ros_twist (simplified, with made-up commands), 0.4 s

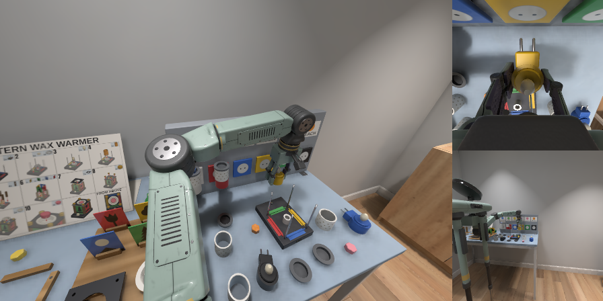R 616 -358 112, 14 -1 -99, -2 -100 0, 50. Base. Camera 242 -28 499, 82 -27 -51, -31 -95 0

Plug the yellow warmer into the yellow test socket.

twist: {linear: {x: 0.053, y: -0.001, z: -0.003}, angular: {x: 0.02, y: -0.01, z: 0.00}}
gripper: {position: 0.041}
cmd_vel: {linear: {x: 0.000, y: 0.000}, angular: {z: 0.000}}
